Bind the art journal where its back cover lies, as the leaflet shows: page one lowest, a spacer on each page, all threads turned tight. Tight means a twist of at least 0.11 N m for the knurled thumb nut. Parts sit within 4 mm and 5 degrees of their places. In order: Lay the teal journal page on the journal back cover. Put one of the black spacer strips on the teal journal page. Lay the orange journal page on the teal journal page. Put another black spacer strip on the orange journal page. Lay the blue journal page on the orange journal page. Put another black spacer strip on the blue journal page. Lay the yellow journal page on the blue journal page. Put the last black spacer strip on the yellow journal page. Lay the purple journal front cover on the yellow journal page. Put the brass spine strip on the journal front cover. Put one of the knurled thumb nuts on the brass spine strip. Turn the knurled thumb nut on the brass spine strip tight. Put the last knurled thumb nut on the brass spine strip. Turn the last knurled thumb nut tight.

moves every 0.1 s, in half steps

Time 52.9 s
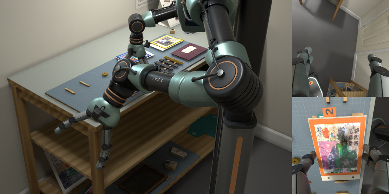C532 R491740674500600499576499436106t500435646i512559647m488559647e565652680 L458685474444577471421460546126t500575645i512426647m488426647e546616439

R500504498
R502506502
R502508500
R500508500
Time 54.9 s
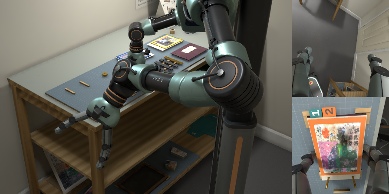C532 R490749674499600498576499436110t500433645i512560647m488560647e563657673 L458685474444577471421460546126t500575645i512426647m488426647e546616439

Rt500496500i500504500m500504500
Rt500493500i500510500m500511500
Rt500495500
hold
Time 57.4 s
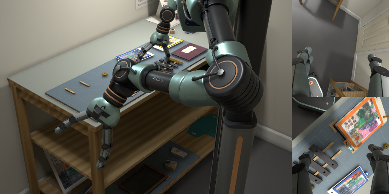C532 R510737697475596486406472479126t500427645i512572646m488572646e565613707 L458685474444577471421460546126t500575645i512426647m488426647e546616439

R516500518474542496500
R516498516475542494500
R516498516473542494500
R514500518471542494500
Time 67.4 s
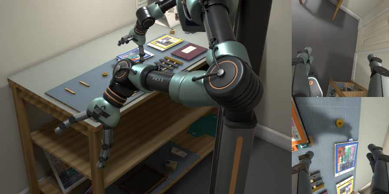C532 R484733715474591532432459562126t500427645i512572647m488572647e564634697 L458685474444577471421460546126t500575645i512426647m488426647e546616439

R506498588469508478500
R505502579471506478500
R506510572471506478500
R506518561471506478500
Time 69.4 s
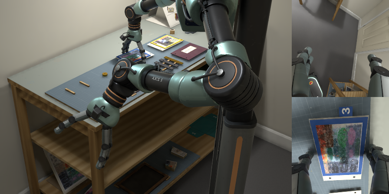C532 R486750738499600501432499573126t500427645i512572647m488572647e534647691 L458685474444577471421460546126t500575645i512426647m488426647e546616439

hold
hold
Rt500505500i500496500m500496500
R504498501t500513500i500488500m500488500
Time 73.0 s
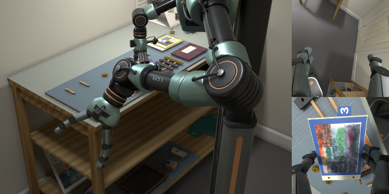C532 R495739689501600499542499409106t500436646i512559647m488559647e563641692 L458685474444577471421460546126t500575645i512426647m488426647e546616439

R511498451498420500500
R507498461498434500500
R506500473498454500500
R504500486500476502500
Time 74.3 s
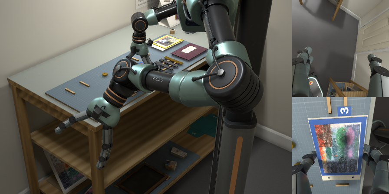C532 R493739678500600500576500435107t500436646i512559647m488559647e566648684 L459685474444577471421460546126t500575645i512426647m488426647e546616439

R480500471
R487500480
R495502491
R500506498
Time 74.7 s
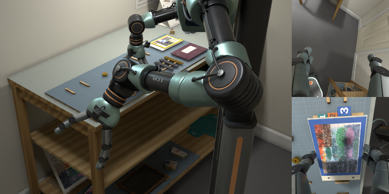C532 R490740674500600501576501435107t500435645i512559647m488559647e565653678 L458685474444577471421460546126t500575645i512426647m488426647e546616439

R502508500
R502508500
R500506500
R500508500
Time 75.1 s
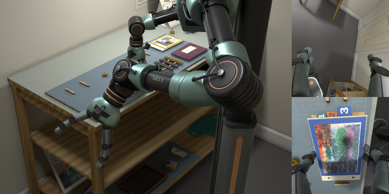C532 R490742674499600501576501435107t500435645i512559647m488559647e565654677 L458685474444577471421460546126t500575645i512426647m488426647e546616439

R502514500
R502520500
R502524500
R502522500
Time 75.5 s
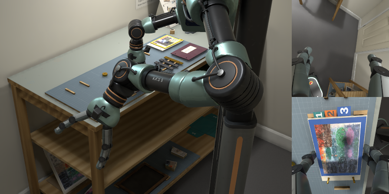C532 R490746674500600501576501435107t500435645i512559647m488559646e564656674 L458685474444577471421460546126t500575645i512426647m488426647e546616439

R500514500
hold
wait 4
R502498502
hold
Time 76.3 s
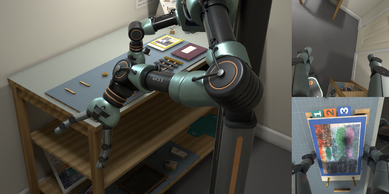C532 R490747674499600501576501435107t500435645i512559647m488559646e563657673 L458685474444577471421460546126t500575645i512426647m488426647e546616439

R502498502
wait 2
Rt500507501i500494501m500494501
Rt500502501i500498501m500498501
Rt500499500i500501500m500501500
Rt500498500i500502500m500502500
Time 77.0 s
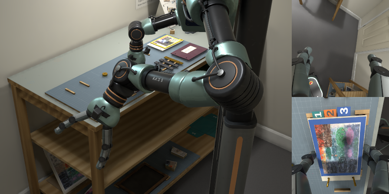C532 R490747674499600501576501435109t500434645i512560647m488560647e563657673 L458685474444577471421460546126t500575645i512426647m488426647e546616439

Rt500497500i500503500m500503500
Rt500496500i500505500m500504500
Rt500492500i500511500m500511500
Rt500495500
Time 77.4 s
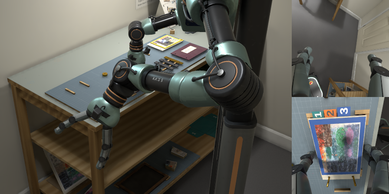C532 R490747674499600501576501435120t500429645i512566647m488565647e563657673 L458685474444577471421460546126t500575645i512426647m488426647e546616439

hold
hold
R502498500
R502494500
R502488500
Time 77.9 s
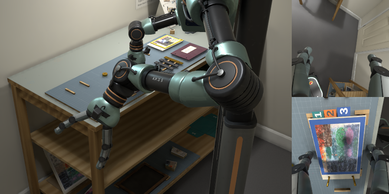C532 R490747674499600501576501435126t500426645i512572647m488572646e564657673 L458685474444577471421460546126t500575645i512426647m488426647e546616439

R500470500
R502448500
R502432500
R502432500t500501500
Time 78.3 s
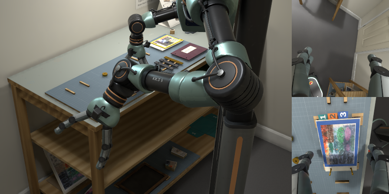C532 R491737674499600501576501435126t500426645i512572647m488572647e565652680 L458685474444577471421460546126t500575645i512426647m488426647e546616439

R500450500
R502468500
R502486500
hold
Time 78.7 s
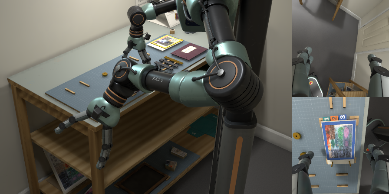C532 R491730674499600501576501435126t500427645i512572647m488572647e565647686 L458685474444577471421460546126t500575645i512426647m488426647e546616439

hold
hold
B496497501
B489492504
B481485506
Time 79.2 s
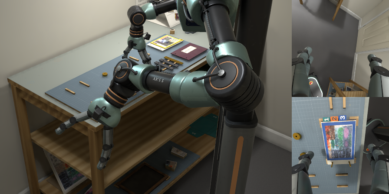C532 R491730675500600501577501436126t500427645i512572647m488572647e567647687 L460686474444578471420460546126t500575645i512426647m488426647e549616440

B474479509
B467473511
B459468514
B454464515
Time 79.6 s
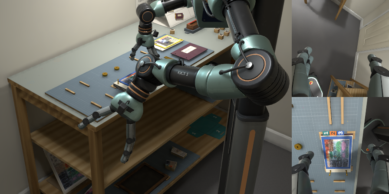C532 R502730683500600501578501438126t500427645i512572647m488572647e576646698 L477685482445577469419460543126t500575645i512426647m488426647e566616450

B450461517
B448458518
B445456519
B443454520
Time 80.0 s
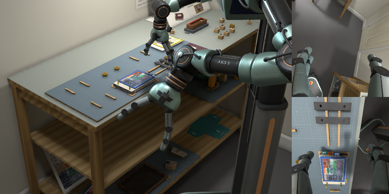C532 R518730697499600501582501442126t500427645i512572647m488572647e592647715 L503686494447577466417460539126t500575645i512426647m488426647e594616468

B444455520
B443454520
B445456518
B450459517
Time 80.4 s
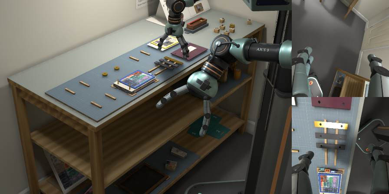C532 R535730713499600501585501447126t500427645i512572647m488572647e607647735 L531685510448577463415460535126t500575645i512426647m488426647e623616488

B453462516
B459467514
B463472513
B471477510
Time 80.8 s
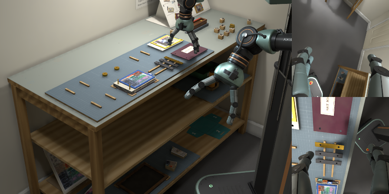C532 R547730726499600501587501450126t500427645i512572647m488572647e618647751 L552685524450577461414460531126t500575645i512426647m488426647e645616505

B479484507
B487489505
B494495502
hold
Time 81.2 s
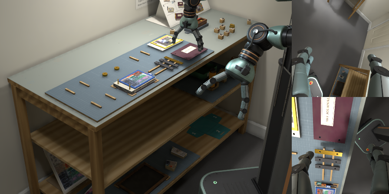C532 R551730731499600501588501452126t500427645i512572647m488572647e622647756 L560685528450577460413460530126t500575645i512426647m488426647e652616511

hold
hold
hold
hold
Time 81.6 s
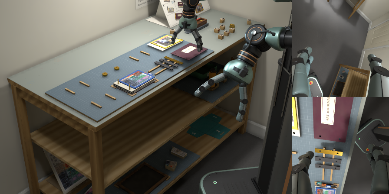C532 R550730730499600501587501452126t500427645i512572647m488572647e622647756 L558685527451577460413460530126t500575645i512426647m488426647e652616511

hold
hold
hold
hold
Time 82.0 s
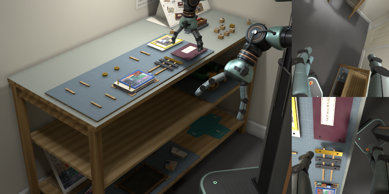C532 R551730731499600501587501451126t500427645i512572647m488572647e622647756 L559685528451577460413460530126t500575645i512426647m488426647e652616511

R500498498500506502500
R498498498501514508500
R493500495502532518500
R489500490500554528500
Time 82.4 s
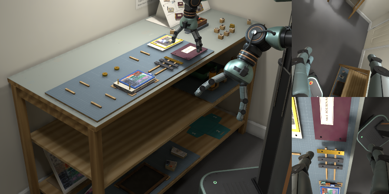C532 R550730730494600502581507442126t500427645i512572647m488572647e624646756 L559685528451577460413460530126t500575645i512426647m488426647e652616511

R484500486497574538500
R480498481492584543500
R477500479486592544500
R475500478480594544500
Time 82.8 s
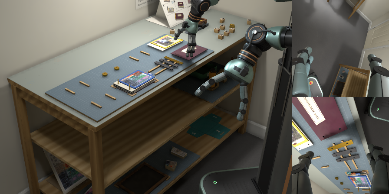C532 R545730727469595508533519408126t500427645i512572647m488572647e633649749 L559685528451577460413460530126t500575645i512426647m488426647e652616511

R472500480473594539500
R472500482467592534500
R470500482460592529500
R470500482453590522500
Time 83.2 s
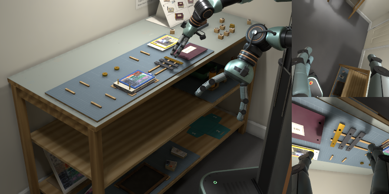C532 R539730723454587514467498406126t500427645i512572647m488572647e638655737 L559685528451577460413460530126t500575645i512426647m488426647e652616511

R470500482445590515500
R470498484440586510500
R472498484437582503500
R472498486434580497500
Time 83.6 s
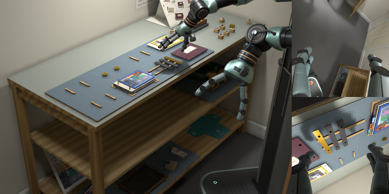C532 R532730719454588507422463450126t500427645i512572647m488572647e633658737 L559685528451577460413460530126t500575645i512426647m488426647e652616511

R471500488431576489500
R473500488426574484500
R473502490424570480500
R475508491426566478500
